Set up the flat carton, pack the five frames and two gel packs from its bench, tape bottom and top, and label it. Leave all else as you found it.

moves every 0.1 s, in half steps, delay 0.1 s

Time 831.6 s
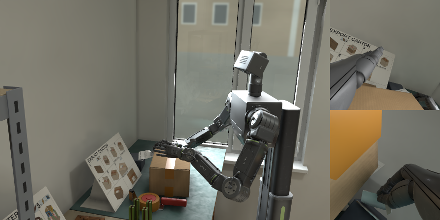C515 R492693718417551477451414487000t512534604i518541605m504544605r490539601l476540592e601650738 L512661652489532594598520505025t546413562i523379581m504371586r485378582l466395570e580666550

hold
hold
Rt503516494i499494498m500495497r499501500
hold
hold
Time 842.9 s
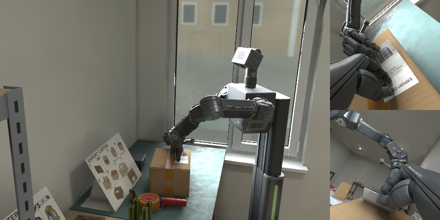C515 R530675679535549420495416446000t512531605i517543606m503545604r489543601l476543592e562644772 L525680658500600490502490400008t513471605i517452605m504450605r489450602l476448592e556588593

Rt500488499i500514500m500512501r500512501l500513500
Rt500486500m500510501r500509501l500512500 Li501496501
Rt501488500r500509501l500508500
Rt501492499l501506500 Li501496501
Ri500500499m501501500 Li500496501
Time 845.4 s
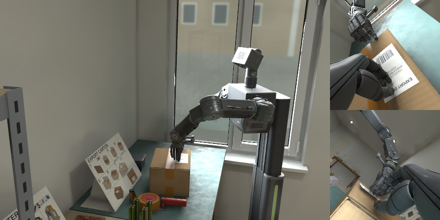C515 R532678697493559419495419441022t513522604i517556605m504557605r489557602l477559592e580636792 L525681660500600490502490400007t512471605i517453605m504451605r489450602l476448592e555588594

L510504562
L510502574i500492502
L512502578m500499501e480508556
Rt499495501 L522502568i500490503e484510546
L532502552i500490502e490506530
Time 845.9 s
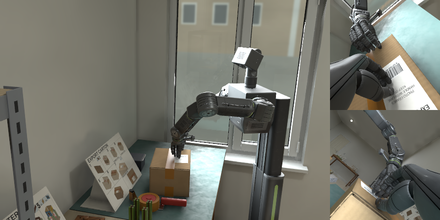C515 R532679697492559419495419442018t513526604i517556605m504557605r489557602l477559592e581637791 L526681673500599490502490401007t512471605i517453605m504451605r489450602l476448592e552588604

Rt499493501 L546502526i501490502m499499501
Rt499492501 L554504500m500499500
L544504472
Rt499491501 L528504448
Rt499491502 L512506430
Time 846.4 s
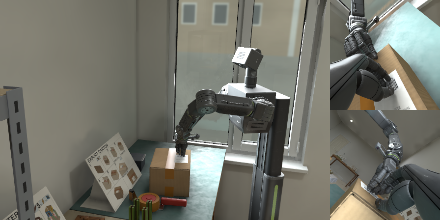C515 R532679697492559419495419442019t513526603i517556605m504557605r489557602l477559592e581637791 L534680674500600491502491400012t512471605i518444606m504450605r489450602l477448592e552584604

Rt499490502 L504508418i501500501
Rt499489502 L498510414i500505500
L496510414i500509499
Rt499488501 L496512422i499514498
L496512434496502500500i499520498
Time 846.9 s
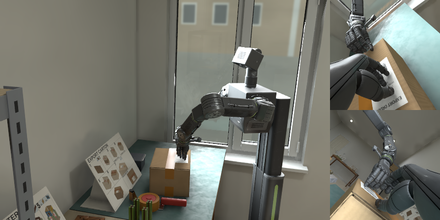C515 R532678697492558419495419442019t512525604i517556605m504557605r489557602l477559592e581637791 L533680660500600492502492400015t512471605i519438608m504450605r489450602l477448592e558587590

Rt499487501 L498510456i499519496
Rt500487502 L498510474i499517495
Li498523494
Rt500486502 Li498526493
Li497529491
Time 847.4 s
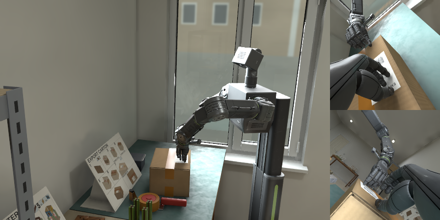C515 R532678698492558419495419442020t513524604i517556605m504557605r489557602l477559592e580637791 L533680655500600491501491400007t512471605i518453605m504450605r489450602l477448592e560588586

Rt499485501 Li499510495
R502502498t499482501i500503500m500503500r500503500l500503500 L502500496t500502499i500491502m500497501r500497500l500498500
R502492498t499475499i500509500m500509500r500509500l500508500 L502490494t500508499i501483504m499490501r500492500l500493500
R502476498t499471498i500511500m500511500r500510500l500511500 L502474490t500513500i501479504m499486501r500487500l501490500
R502456506500496496500t499470498r500508500l500508500 L502456486t500516500i501479502m499479500r500485500l500488500
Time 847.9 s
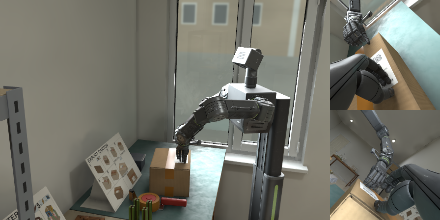C515 R532677697492559419495419441035t513517604i518564605m504564605r489564602l477566592e581636792 L533680653500600490501490400020t512478604i517448604m503443605r489443602l477442592e560587586

R504440518498490494500t499473497 L500440484i500485501m500487500r500490500l501489500
R504430534496482488500t501481497 L500430482m501494500r500494500l500492500
R502424546494474484500t500499499 L500424480m501501500
R502422554494470478500t500513502 L500422478
R502422560492466478500t499516502 L502422476
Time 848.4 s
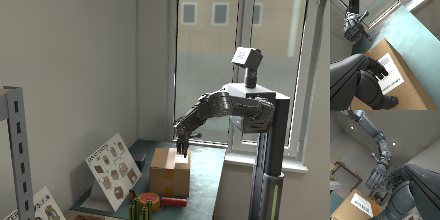C515 R532664704506557418495418443059t513496603i518568605m504568605r489568602l477569592e579627796 L532667650500600490501490400044t512489604i517433605m504432605r489432602l477431592e566580581

R502422560492466476500t500515501 L500422476
R504424560492466476500 L502422478
R502434552494470480500t500505500 L502432482
R504446542496476484500 L502446484
R502466526498484490500 L502466490
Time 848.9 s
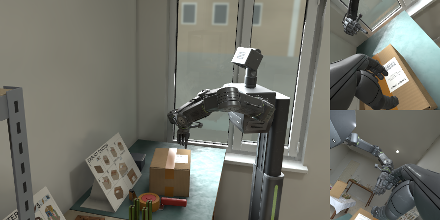C515 R533650715531551420495416445045t512511604i518568605m504568605r489568602l477569592e577622797 L532653646500600490501490400044t512489604i517433605m504432605r489432602l477431592e572574576

R502482512
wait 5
L502500498
hold
L502500496
hold
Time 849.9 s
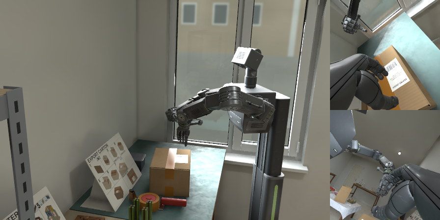C515 R533648716535550421495416445044t512511604i518568605m504568605r489568602l477569592e577621797 L532651646500600490501490400044t512489604i517433605m504432605r489432602l477431592e573573575

hold
hold
hold
hold
hold
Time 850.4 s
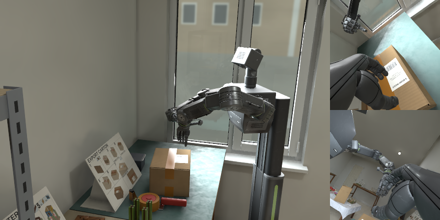C515 R533648716535550421495416445044t512511604i518568605m504568605r489568602l477569592e577621797 L532651645500600490501490400044t512489604i517433605m504432605r489432602l477431592e573573575

hold
hold
hold
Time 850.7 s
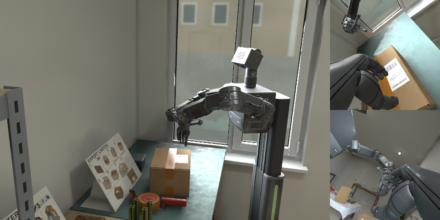C515 R533648716535550421495416445044t512511604i518568605m504568605r489568602l477569592e577621797 L532651645500600490501490400044t512489604i517433605m504432605r489432602l477431592e573573575

hold
hold
hold
hold
hold
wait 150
done
